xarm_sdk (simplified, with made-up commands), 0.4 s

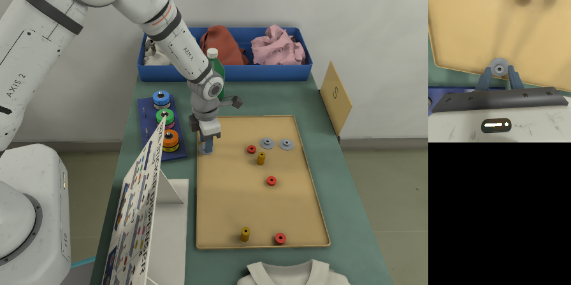R 548 182 31, 0 0 -100, 1 -100 0, 35. Base. Camera 365 -398 720, 22 62 -75, 95 -32 1
arm.set_servo_cartesian([548.1, 181.6, 30.7, 179.9, 0.0, 0.6])
arm.set_gripper_position(267)
base.move(0.0, 0.0, 0.0)

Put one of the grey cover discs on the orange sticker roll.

arm.set_servo_cartesian([548.5, 181.7, 16.9, 179.9, 0.0, 0.6])
arm.set_gripper_position(209)
base.move(0.1, 0.0, 0.0)
